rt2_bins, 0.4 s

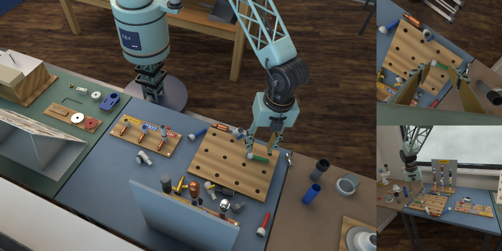R 558 840 103, 4 -3 -100, -42 91 -4, 63. Base. Camera 1169 853 977, -54 -27 -80, -42 91 -2

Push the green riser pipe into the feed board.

0 132 117 136 139 122 213 196 128 128 128
